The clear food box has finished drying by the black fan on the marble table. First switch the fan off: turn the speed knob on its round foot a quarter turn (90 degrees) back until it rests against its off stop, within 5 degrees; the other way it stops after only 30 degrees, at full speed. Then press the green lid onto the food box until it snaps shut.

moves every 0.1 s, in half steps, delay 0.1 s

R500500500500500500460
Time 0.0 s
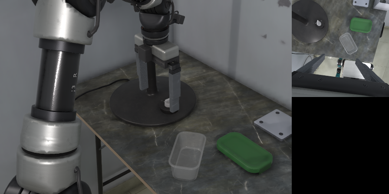C534 R500650472500600500558500418128e469544397

R503506514502500499460
R506514535503500496460
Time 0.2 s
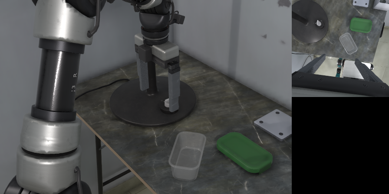C534 R500650472500600500558500418111e469544397

R515528566504500494460
R520540595506500490460
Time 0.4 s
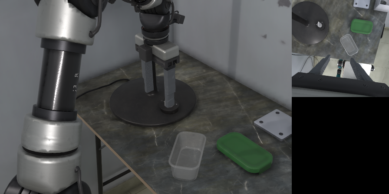C534 R501651476501600501558500418073e470545399

R526550616508500489477
R528554629509500487500
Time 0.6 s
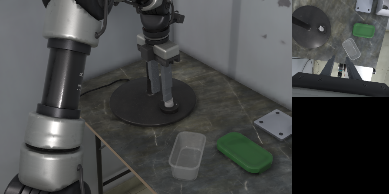C534 R503655485504600503558500418039e471549405

R529558635511500486500
R530558637513500485500
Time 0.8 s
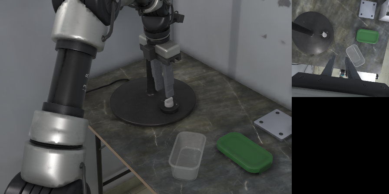C534 R505660497508600505558499418039e472555414

R527558636513500485500
R526560634511500486500
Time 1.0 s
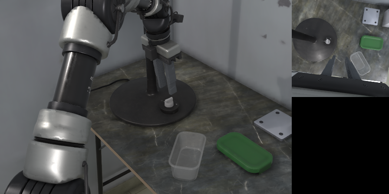C534 R508665509512599508558499418039e473564422

R517564623510500488500
R507568608509500491500
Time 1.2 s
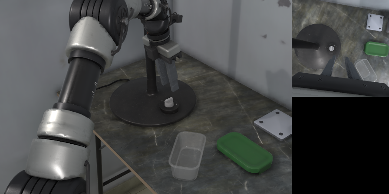C534 R510671521516598510558499418039e474574431

R494564583
R488554557504500496500
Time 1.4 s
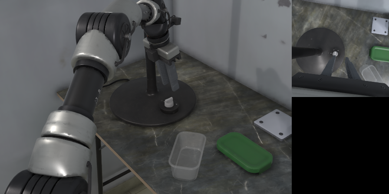C534 R510677530518598512557499418039e474585437

R490536534
hold
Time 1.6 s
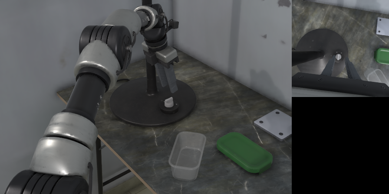C534 R509682535519597513557499418039e473594441

hold
hold
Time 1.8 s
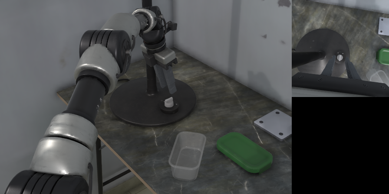C534 R509683536520597513557500418039e473597443

R498502501502500499490
R499518503
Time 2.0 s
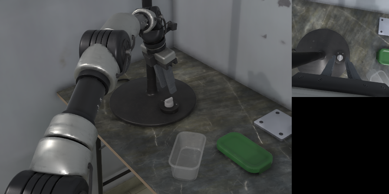C534 R509683536520597514557500418039e473597443

R499534503
R501546502
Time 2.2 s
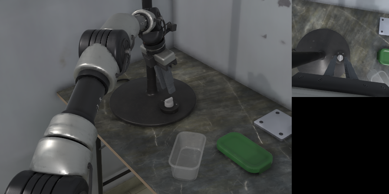C534 R509685536520597514557500418029e473597443

R501548502
R500542500
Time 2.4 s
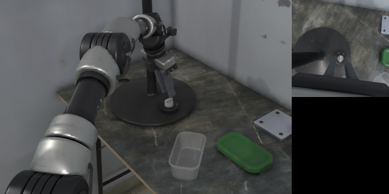C534 R509689536520597514557500418029e473599443

R500532500
R500520500
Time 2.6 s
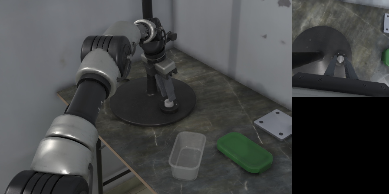C534 R509693536520597514557500418029e473601444

R500512500500500500470
R500506500
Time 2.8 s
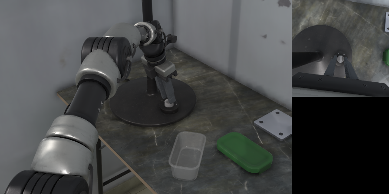C534 R509695536520597514557500418029e473602444

hold
hold
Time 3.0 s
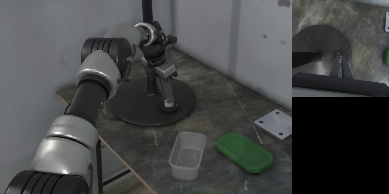C534 R509695536520597514557500418008e473602444

R499500503500496500500
R499500503500482500500
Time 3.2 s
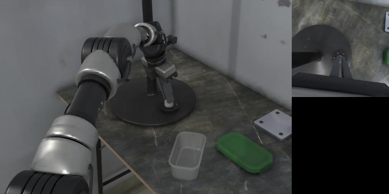C534 R509695536520597514557500418008e473602444

R499500503500462500500
R499500503500434500500
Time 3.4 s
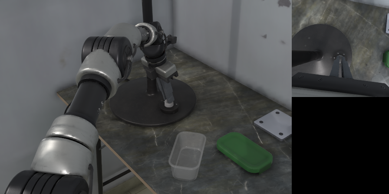C534 R509695536520597515562500422008e473602444

R499500503500412500500
R499500503498394501500
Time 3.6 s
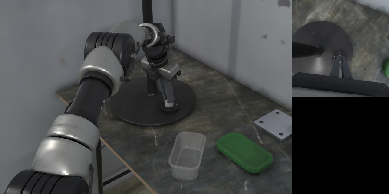C534 R509695536516597519578500437008e475599443

R499500503499384498500
R499500503499382498500
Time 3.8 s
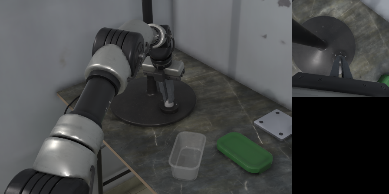C534 R509695536509597523594500466009e480597440

R499500503499386498500
R499500503501398497500
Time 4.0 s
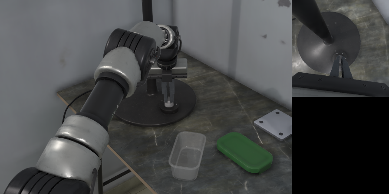C534 R509695536500597524600499502009e486597438

R501500502502412499500
R501500502502430499500
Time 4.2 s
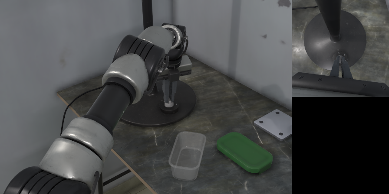C534 R508695536493597523594499533009e490602438

R501500502502446499500
R501500502504468498500
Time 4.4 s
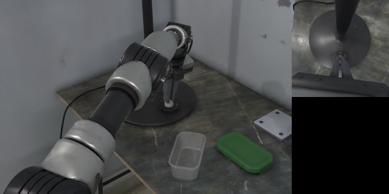C534 R508695536488597521585499552008e492607438

hold
hold
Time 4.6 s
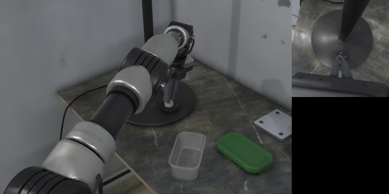C534 R508695536487597520581499559009e492610439

hold
hold
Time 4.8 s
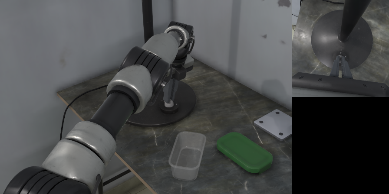C534 R508695536487597520581499559009e492610439

R503500501502496499519
hold
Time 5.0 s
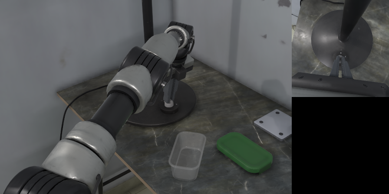C534 R508695536487597520581499559009e492610439

hold
hold
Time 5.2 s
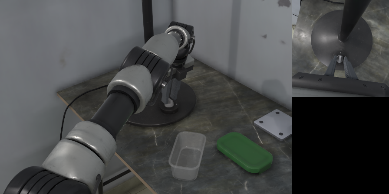C534 R509695536487597521580498560028e493610439

R500492500500498500540
R500472500500500500540
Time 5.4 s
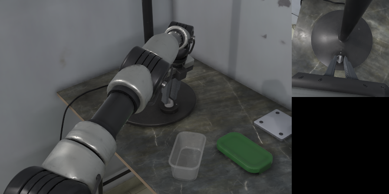C534 R509695536487597521580498560037e493610439

R504446496499500498540
R516426483497500499540
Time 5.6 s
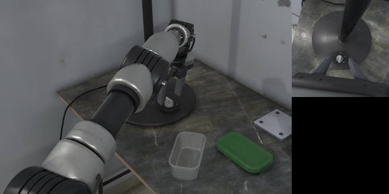C534 R509692536487597521580498560068e493609439

R538430459495500498540
R564456430491502495500
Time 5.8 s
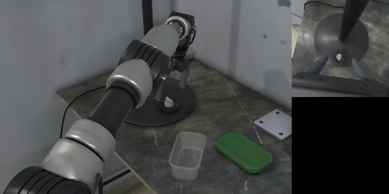C534 R510685534487597520580498560110e493605438

R582482408490502494500
R593500396488502493500
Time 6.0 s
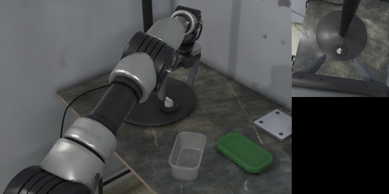C534 R516681528489598517580498560118e495599434

R597504394488502493500
R595506395488502493500
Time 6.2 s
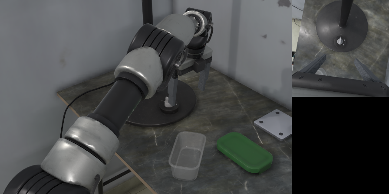C534 R525682518491599514580498560118e500593429

R595506395488502493500
R594506393488502493500
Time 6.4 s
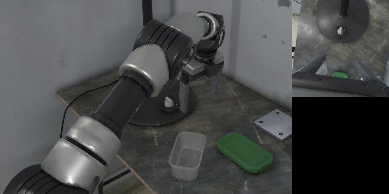C534 R534682509494599511581499559118e503589425

R595508395488502493500
R595510395488502493500
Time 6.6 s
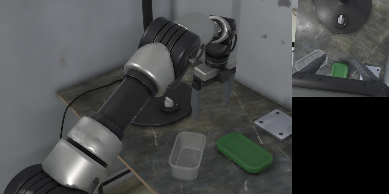C534 R542683499496600507581499559118e507586420

R590518402488502495500
R580528414491500495500
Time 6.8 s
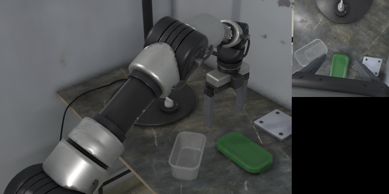C534 R551684490498600504581499558118e510584416

R564536430494500496500
R545538451
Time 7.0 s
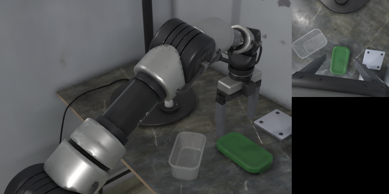C534 R558686482500600501581500558118e513584413

R525530470
R511518486
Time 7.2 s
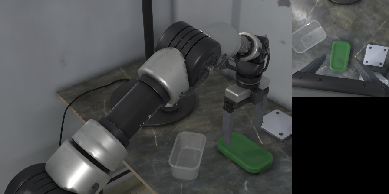C534 R562690478500600500581500558118e515585411

hold
hold
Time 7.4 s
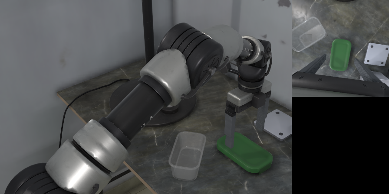C534 R563691477500600500581500558118e516585411

hold
hold
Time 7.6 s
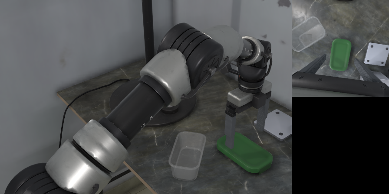C534 R563691477500600500581500558118e516585411

hold
hold
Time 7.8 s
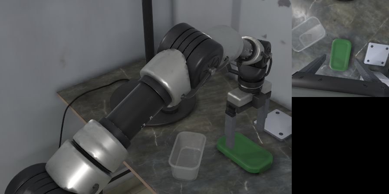C534 R563691477500600500581500558118e516585411

hold
R500520500
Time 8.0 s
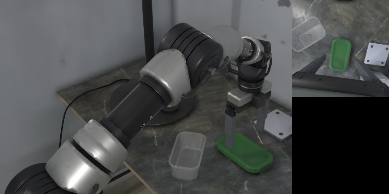C534 R563691477500600500581500558118e516585411

R502542499
R501564497
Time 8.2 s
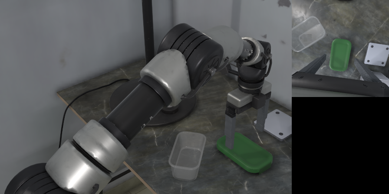C534 R563693477500600500581500558118e516586411

R502568499
R500558500
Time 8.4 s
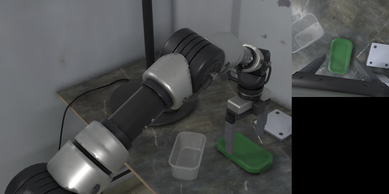C534 R563699477500600500581500558118e517588412

R500544500
R500526500
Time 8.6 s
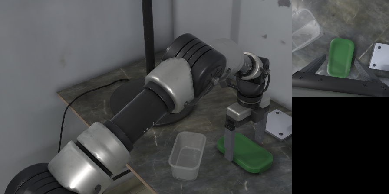C534 R563704477500600500581500558118e518592413

R500516500500500500460
R500508500500500500460
